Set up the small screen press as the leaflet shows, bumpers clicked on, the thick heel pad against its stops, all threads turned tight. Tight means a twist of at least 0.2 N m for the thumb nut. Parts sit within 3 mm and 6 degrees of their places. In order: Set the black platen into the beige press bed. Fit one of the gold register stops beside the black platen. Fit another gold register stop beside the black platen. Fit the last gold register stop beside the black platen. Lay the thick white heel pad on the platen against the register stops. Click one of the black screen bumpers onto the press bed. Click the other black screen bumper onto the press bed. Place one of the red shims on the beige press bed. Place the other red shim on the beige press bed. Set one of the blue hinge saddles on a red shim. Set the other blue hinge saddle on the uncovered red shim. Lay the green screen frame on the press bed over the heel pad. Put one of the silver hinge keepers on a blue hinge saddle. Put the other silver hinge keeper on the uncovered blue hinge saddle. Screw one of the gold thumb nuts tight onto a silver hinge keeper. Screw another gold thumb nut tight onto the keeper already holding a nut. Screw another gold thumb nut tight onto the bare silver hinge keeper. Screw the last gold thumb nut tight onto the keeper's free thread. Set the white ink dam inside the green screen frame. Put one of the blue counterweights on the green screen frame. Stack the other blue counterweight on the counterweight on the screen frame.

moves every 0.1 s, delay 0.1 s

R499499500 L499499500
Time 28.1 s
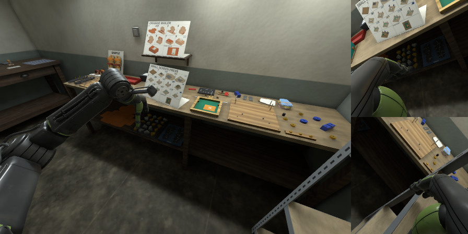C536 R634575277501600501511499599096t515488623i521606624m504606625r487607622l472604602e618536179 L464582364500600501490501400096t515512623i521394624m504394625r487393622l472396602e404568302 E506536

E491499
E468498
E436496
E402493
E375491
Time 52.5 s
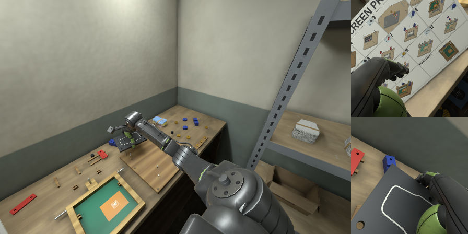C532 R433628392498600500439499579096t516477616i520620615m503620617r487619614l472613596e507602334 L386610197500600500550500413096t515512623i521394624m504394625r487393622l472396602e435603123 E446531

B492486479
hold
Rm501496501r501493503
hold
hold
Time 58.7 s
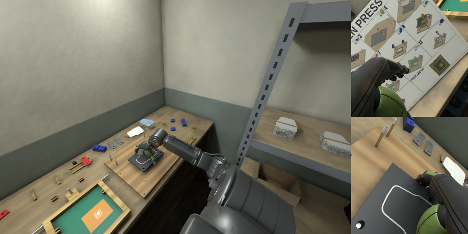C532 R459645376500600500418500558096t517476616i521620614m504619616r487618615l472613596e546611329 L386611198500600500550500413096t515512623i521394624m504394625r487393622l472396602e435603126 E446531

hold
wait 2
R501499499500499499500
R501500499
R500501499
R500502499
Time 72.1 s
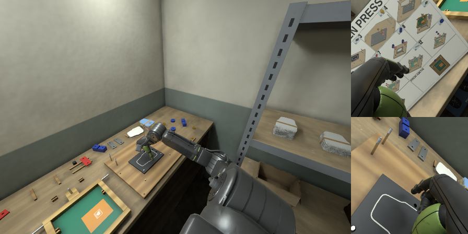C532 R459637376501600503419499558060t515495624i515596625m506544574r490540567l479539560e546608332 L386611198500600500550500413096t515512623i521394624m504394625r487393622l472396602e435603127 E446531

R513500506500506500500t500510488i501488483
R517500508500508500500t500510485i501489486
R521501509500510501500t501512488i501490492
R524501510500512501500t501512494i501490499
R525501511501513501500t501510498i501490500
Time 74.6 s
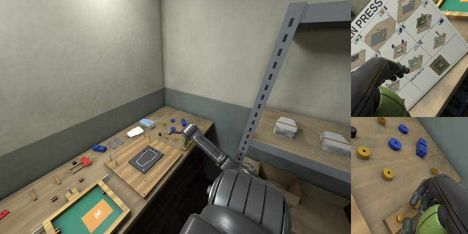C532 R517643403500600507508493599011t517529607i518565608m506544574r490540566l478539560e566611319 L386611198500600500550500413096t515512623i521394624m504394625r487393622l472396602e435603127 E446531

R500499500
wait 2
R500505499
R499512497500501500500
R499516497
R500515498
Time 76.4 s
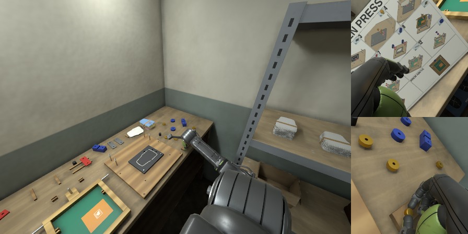C532 R517651403501600507509493599004t517533607i518559608m506544574r490540566l478539560e565613317 L386611198500600500550500413096t515512623i521394624m504394625r487393622l472396602e435603127 E446531

hold
Rt501506498i501494498m500500497r500500497l501500497
Rm500500497r500500497l501500497
Rm500500497
Ri501494497m500500497r500500497l500500498
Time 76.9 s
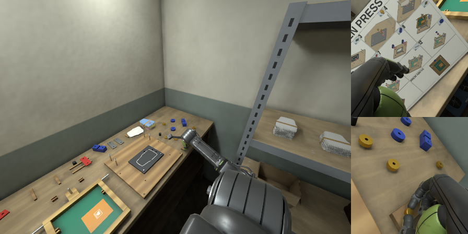C532 R517651403501600507509493599002t518534606i519558608m506544570r490540562l479539556e564613317 L386611198500600500550500413096t515512623i521394624m504394625r487393622l472396602e435603127 E446531

R500498500m500500497l500500498
R499491500m500500497r500501497l500500498
R497482499
R485475495m500500497l500501499e497494509
R470472490e488496514
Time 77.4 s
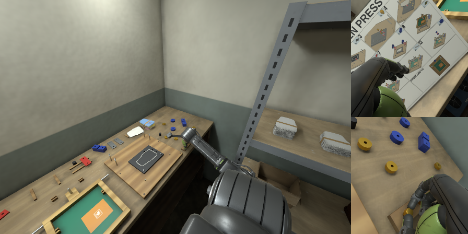C532 R517647403501600507509493599002t518534606i519558608m506544565r490540558l479539553e565613318 L386611198500600500550500413096t515512623i521394624m504394625r487393622l472396602e435603126 E446531

R455479486m500501498r500501499l500501499e476502514
R446488483e467506513
R443492482
R443493482r499501499l500501499
R446496483500500501500
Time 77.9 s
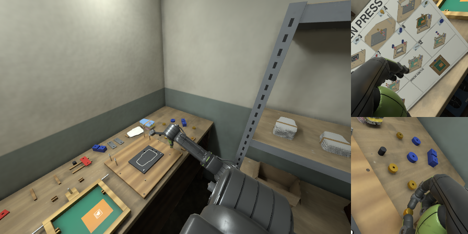C532 R494638395501600507509493599003t518534606i519558608m506545563r490541557l478540552e551614324 L386611198500600500550500413096t515512623i521394624m504394625r487393622l472396602e435603127 E446531

R451501484
R467509489
R485515495
R497512499
R501504500
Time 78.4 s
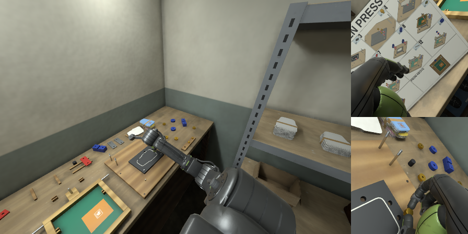C532 R473641389501600507510493599003t518534606i519558608m506545563r490542556l478541551e535617325 L386611198500600500550500413096t515512623i521394624m504394625r487393622l472396602e436603127 E446531

hold
hold
hold
R501501499
R501503499
R502504499
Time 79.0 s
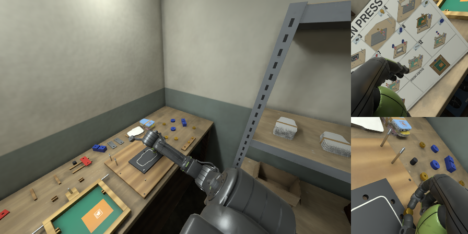C532 R473642389501600507509493599003t518534606i519558608m506545563r490542556l478541551e535618324 L386611198500600500550500413096t515512623i521394624m504394625r487393622l472396602e435603127 E446531

R502504499
R501504499
R501504500
R501504500
R500504500
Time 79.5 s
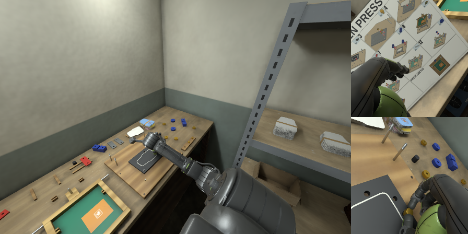C532 R473645388501600507509493599003t518534606i519558608m506545563r490542556l478541551e536618323 L386611198500600500550500413096t515512623i521394624m504394625r487393622l472396602e435603127 E446531

R500504500
R500504500
hold
R501501499
hold
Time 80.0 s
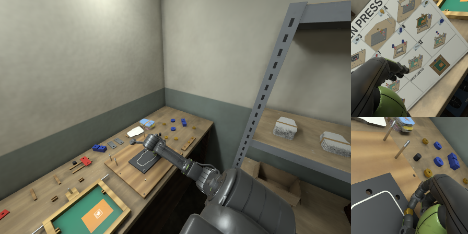C532 R473647389501600507509493599003t518534606i519558608m506545563r490542556l478541551e536619323 L386611198500600500550500413096t515512623i521394624m504394625r487393622l472396602e435603127 E446531

hold
Rt500504498i500495497r500501500
Rt500502499i500498499
Rt500499500i500501500r500499500
Rt500497500i500502500r500499500
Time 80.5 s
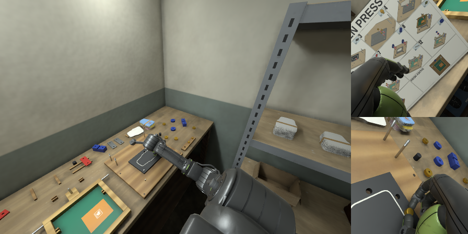C532 R473647388501600507509493599003t518534606i518558608m506545563r490543556l478541551e536619323 L386611198500600500550500413096t515512623i521394624m504394625r487393622l472396602e435603127 E446531

Ri500502500
hold
R500498500t500495502i500505500m500500501l500500501
R501490500t500494502m500499505r500498503l501498503
R503481502t499494501i499504500m500498507r500499506l501498505
R517476510500506500500t499499500m500499508r500499505l500499503
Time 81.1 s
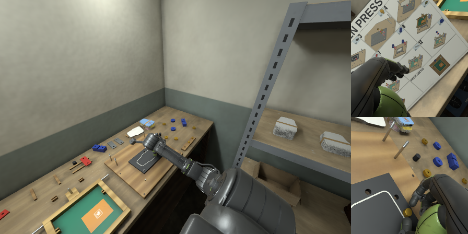C532 R473645388501600507509493599012t518527607i518565608m506544566r490540558l478540553e536619323 L386611198500600500550500413096t515512623i521394624m504394625r487393622l472396602e435603127 E446531

R533478520500514500500i499500500m500500507r500500507l500499506e508490511
R546488527500519500500t500504499i500497499m500500504r500500504l501500504e513490509
R553498531500520500500t500502500i500499500r500500503
R556503532500520500500t500501500r500500501
R556504532500520500500i500501500l500500501
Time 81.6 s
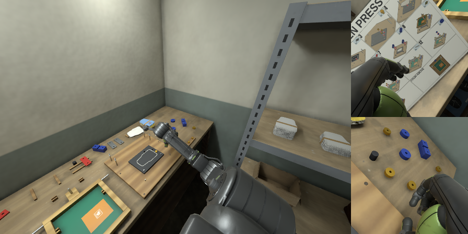C532 R494639401502600506537493593010t517529607i518564608m506543574r490540565l479539559e540615327 L386611198500600500550500413096t515512623i521394624m504394625r487393622l472396602e435603127 E446531

R555504532500520500500
R554503532501521499500
R553504531501520499500e503486513
R549504529500518499500
R538505522500515500500
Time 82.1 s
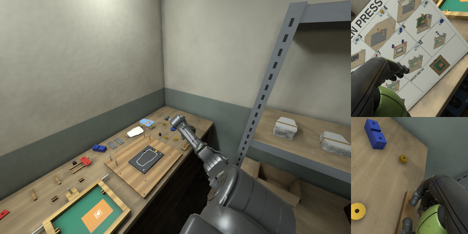C532 R523642418504600505568494573011t517529607i518565608m506543574r490540566l479539560e544609331 L386611198500600500550500413096t515512623i521394624m504394625r487393622l472396602e435603126 E446531

R524506514501510500500
R511504506501505499500
hold
hold
hold
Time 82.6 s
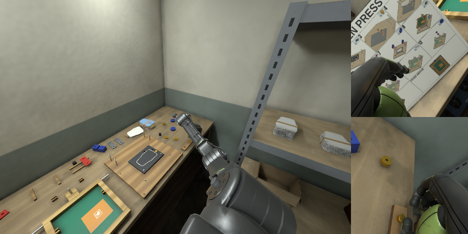C532 R532644423505600504577493564011t517529607i518565608m506543574r490540566l479539560e542605335 L386611198500600500550500413096t515512623i521394624m504394625r487393622l472396602e435603126 E446531

hold
R500506498
R499512497
R499515498
R500514499
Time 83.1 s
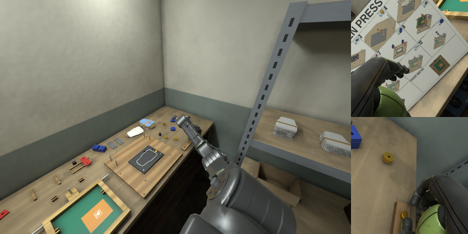C532 R532647422505600504577493564011t517529607i518565608m506543574r490540566l479539560e542606334 L386611198500600500550500413096t515512623i521394624m504394625r487393622l472396602e435603126 E446531

R500508499
R500502499
hold
Rt500505500i500495500
hold
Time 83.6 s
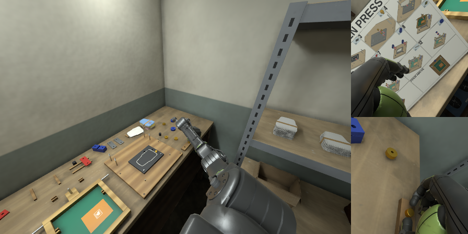C532 R532651422505600504577493564010t517529607i518565608m506543574r490540566l479539560e541607333 L386611198500600500550500413096t515512623i521394624m504394625r487393622l472396602e435603126 E446531

Ri500495500
Rt500502500i500495500
hold
Rt500498499i500499499
Rt501501498i501498498m500501499r500500499l500500498
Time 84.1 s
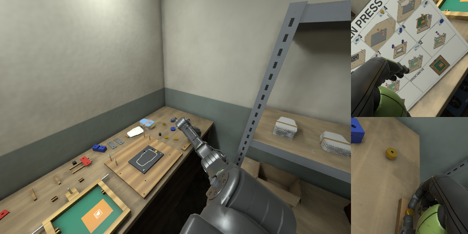C532 R532651422505600504577493564003t517533607i518559608m506543574r490540566l479539560e541607333 L386611198500600500550500413096t515512623i521394624m504394625r487393622l472396602e435603126 E446531

Rt501504497i501496497m500500497r500500497l501500497
Rm500500497
Rt501505498i501494498m500500497r500500497l501501497
Rm500500497r500500497
Rt500505498m500500497l500500498
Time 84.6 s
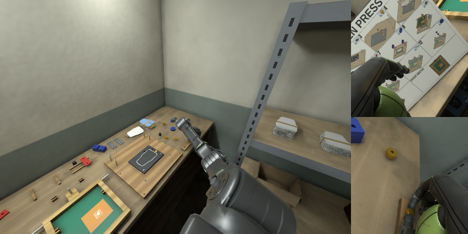C532 R532651422505600504577493564002t518534606i519558607m506543570r490540562l479540556e541607333 L386611198500600500550500413096t515512623i521394624m504394625r487393622l472396602e435603126 E446531

Rm500500497r500500497l500500498
R500494499m500500497l500500498
R500486499
R492477496500497500500m500500497r500501498l500501498
R477472489500491500500
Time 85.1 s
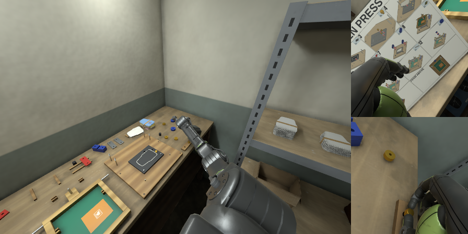C532 R531647422505600504576493564002t518534606i519558608m506543565r490540559l479540553e542607333 L386611198500600500550500413096t515512623i521394624m504394625r487393622l472396602e435603126 E446531

R463476482500486500500
R452486477500483500500m500501499r500501499l500501499
R447493475500482500500e495509493
R446495475500482500500e493507495
R445495475500482501500r499501499
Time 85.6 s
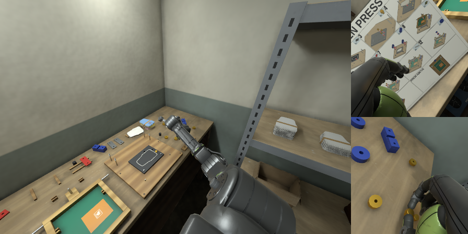C532 R509639412505600506556492583003t518534606i519558608m506544563r490541557l478542551e542610331 L386611198500600500550500413096t515512623i521394624m504394625r487393622l472396602e435603126 E446531

R445495475499482501500
R446495475499481500500
R446495475500481500500
R448497476500483501500
R452501478500484501500
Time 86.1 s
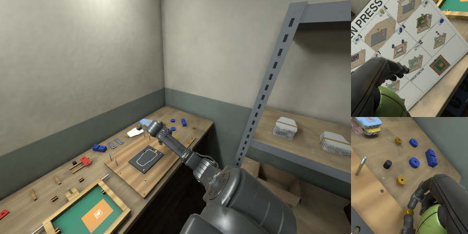C532 R479637399502600507525493597003t518534606i519558608m506544563r490542556l478542551e533614329 L386611198500600500550500413096t515512623i521394624m504394625r487393622l472396602e435603126 E446531

R463507483500487501500
R481514491500492501500
R494514497
R500507499
hold
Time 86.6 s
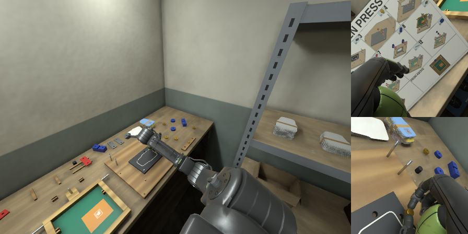C532 R466642393501600507509493599003t518534606i519558608m506544563r490542556l478542551e528616326 L386611198500600500550500413096t515512623i521394624m504394625r487393622l472396602e436603127 E446531

hold
R501500500
R501501500
R501503500
R501504500
R501504500
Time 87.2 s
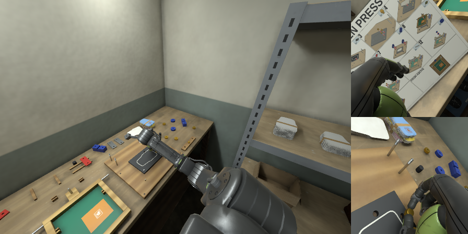C532 R466643393500600507509493599003t518534606i519558608m506544563r490542556l478542551e528616326 L386611198500600500550500413096t515512623i521394624m504394625r487393622l472396602e435603127 E446531

R501504500
R501504500
R501504499e502499501
R501504499
R501505500
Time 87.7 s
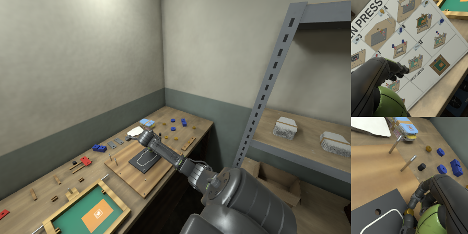C532 R466645393500600507509493599003t518534606i519558608m506544563r490542556l478542551e528617325 L386611198500600500550500413096t515512623i521394624m504394625r487393622l472396602e436603127 E446531

R501505500
hold
hold
Rt501504499i501495498r500501500
Rt500501499i500498499
Rt500499500i500501500r500499500
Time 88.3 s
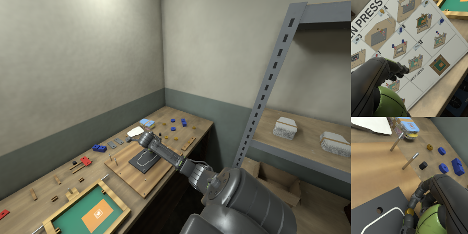C532 R466647393500600507509493599003t518534606i519558608m506544563r490543556l478542551e528617325 L386611198500600500550500413096t515512623i521394624m504394625r487393622l472396602e436603127 E446531

Rt500497500i500503500r500499500
hold
hold
R500498500t500495501i499505500m500500501r500500501l500500501
R501491500t500494502m500499505r500500503l501498503
R504482501t500495501m500500506r500499503l500499503
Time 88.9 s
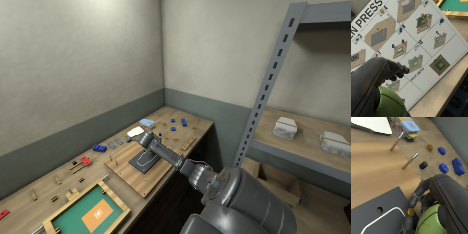C532 R466647393500600507509493599008t518531606i519562608m506544563r490542557l478542551e528617325 L386611198500600500550500413096t515512623i521394624m504394625r487393622l472396602e435603127 E446531

R517476506500500500500t499500500i499501500m500500506r500499507l501498505
R532477511i500499500m500500507r500499507l501499506
R547487515t500504499i500497499m500500504r500500504l501499504
R554498518t500501500i500499500m500500503r500500502
R557504520i500501500r500500501l500500501
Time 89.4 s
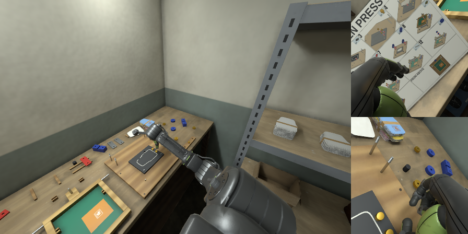C532 R478638397501600507509493599011t517528606i518564608m506544573r490540565l479539559e537614328 L386611198500600500550500413096t515512623i521394624m504394625r487393622l472396602e436603127 E446531

R556504519
R557504519e540489495
R556504519e537488495
R553503518
R548504516
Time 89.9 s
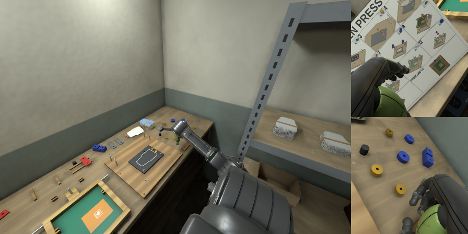C532 R508641408500600507509493599011t517529607i518565608m506544574r490540566l479539560e559609325 L386611198500600500550500413096t515512623i521394624m504394625r487393622l472396602e435603126 E446531

R535506512
R522507507
R510504503
hold
hold
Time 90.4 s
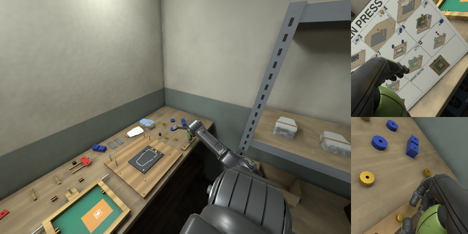C532 R525644413500600507509493599011t517529607i518565608m506544574r490540566l479539560e566607323 L386610198500600500550500413096t515512623i521394624m504394625r487393622l472396602e435603126 E446531

hold
hold
hold
R499499500
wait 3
R499505498
R499512496
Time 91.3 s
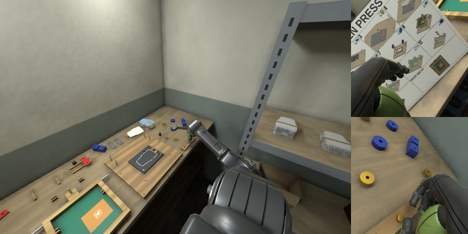C532 R525644413500600507509493599011t517529607i518565608m506544574r490540566l479539560e566607323 L386610198500600500550500413096t515512623i521394624m504394625r487393622l472396602e435603126 E446531

R500516496
R500514498
R500509499
hold
hold
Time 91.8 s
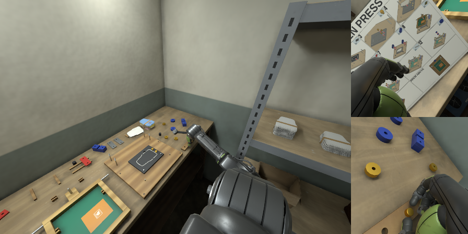C532 R524651412500600507509493599011t517529607i518565608m506544574r490540566l479539560e565610321 L386610198500600500550500413096t515512623i521394624m504394625r487393622l472396602e435603126 E446531

R499499500t500505500i500495500
hold
Ri500495500
Ri501495500
Rt500501500
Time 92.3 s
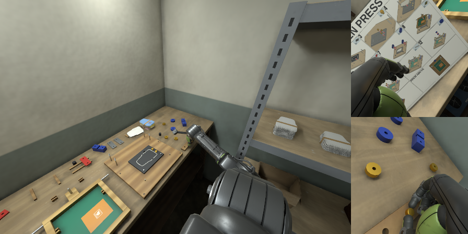C532 R524651412501600507509493599004t517533607i518560608m506544574r490540566l479539560e565610321 L386610198500600500550500413096t515512623i521394624m504394625r487393622l472396602e435603126 E446531

Rt500498499i500499499
Rt501500498i500498498m500500499r500500499l500500499
Rt501503497i501496497m500500497r500500497l501500497
Rt501504498
Rt500504499i501494498m500500497r500500497l501501497
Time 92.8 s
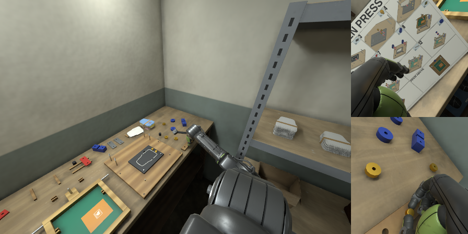C532 R524651412501600507509493599003t518533605i519559607m506544572r490540564l479539558e565610321 L386610198500600500550500413096t515512623i521394624m504394625r487393622l472396602e435603126 E446531

Ri501495498m500500497r500500497l501500497
Rt500501500i500497499m500500497l500500498
Rm500500497r500500497l500500498
R500498499m500500497r500501498l500501499
R500490499
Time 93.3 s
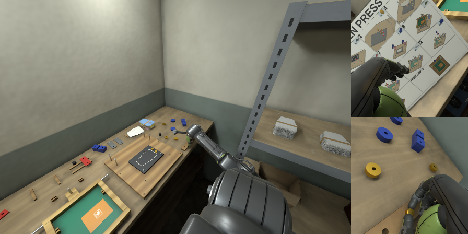C532 R524651412500600507509493599002t518534606i518559608m506544567r490540560l479540554e565610321 L386610198500600500550500413096t515512623i521394624m504394625r487393622l472396602e435603126 E446531

R497481499
R484473495500498499500i501496498m500500501
R467471489500496500500
R453480484500494500500
R445490481500494500500
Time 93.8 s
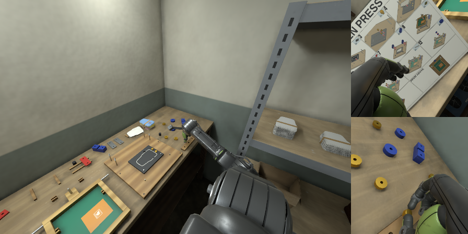C532 R515640409500600507505493600002t518534606i519558608m506544567r490541559l479540554e564608324 L386610198500600500550500413096t515512623i521394624m504394625r487393622l472396602e435603126 E446531

R441495480500494500500e473505509
R441495481500494500500t499503499i500496499
R442495481500494500500i500495498m500500499r500501499l500501499
R442495480500494501500t500504498i501495498m500501498r500501498
R442495480500494501500t500505497i501494497m500500497l500501498
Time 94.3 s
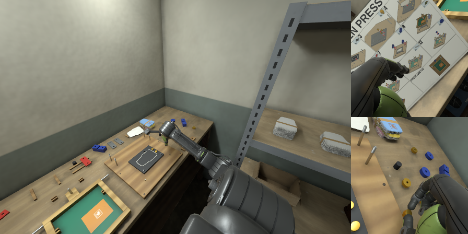C532 R484637399500600507494493600002t517533607i518557608m506544566r490542559l479541553e549611328 L386611198500600500550500413096t515512623i521394624m504394625r487393622l472396602e435603126 E446531

R443496481500494501500t500506497m500501498r499501498
R446500482500494501500t500504498i501496498m500501498
R452505483500494500500t500502498i501497498m500501500
R470512489500496500500m500499502r500500501l500499501
R488516495r500499502l501499502
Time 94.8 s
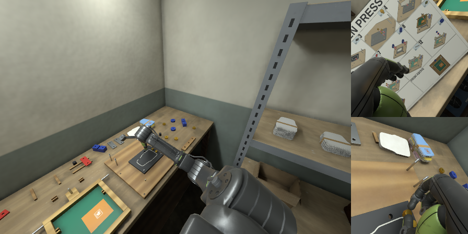C532 R456638390499600507484493598003t518534606i519557608m506545564r490543557l478542551e528614329 L386611198500600500550500413096t515512623i521394624m504394625r487393622l472396602e436603127 E446531

R499512499t500502499m500499502
R502504500
R501500500
hold
hold
R501500500
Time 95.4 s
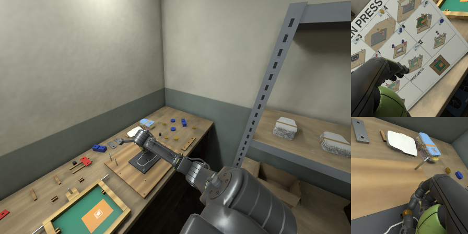C532 R454642389499600507483493598002t518534606i519558608m506544566r490542559l479541553e526615327 L386611198500600500550500413096t515512623i521394624m504394625r487393622l472396602e436603127 E446531

R502501501
R502501501
R502502501
R501503500
R501504500
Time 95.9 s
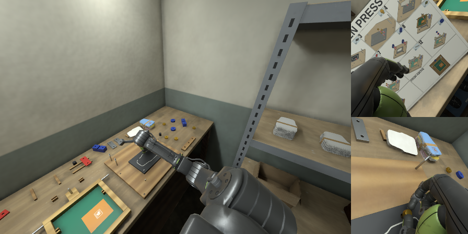C532 R455644390499600507483493598002t518534606i519558608m506544566r490542559l479541553e526616327 L386611198500600500550500413096t515512623i521394624m504394625r487393622l472396602e436603127 E446531

R501504500
R501505500m500500501r500500501
R501504500
R501504499
R501503499
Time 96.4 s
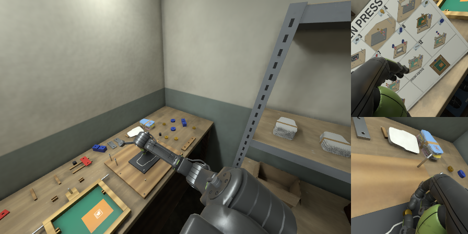C532 R455646390499600507483492598002t518534606i519558608m506544567r490542559l479541554e526616326 L386611198500600500550500413096t515512623i521394624m504394625r487393622l472396602e436603127 E446531

R501499500t500503498i500496498m500500499r500500499
hold
Rm500500498l500500499
Rt500503499r500501499
hold
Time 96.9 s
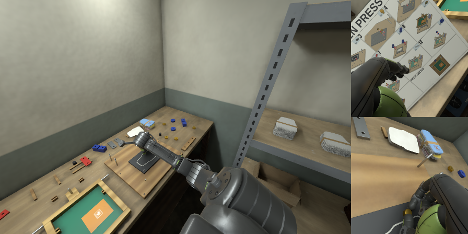C532 R455646390499600507483493598002t518534606i518558608m506544565r490542559l478541553e526616326 L386611198500600500550500413096t515512623i521394624m504394625r487393622l472396602e436603127 E446531

hold
Rt500502499i501496499m500500501
Rt500501499i500498499
Rt500500499i500500499m500500499
Rt500498500i500502500m500500499
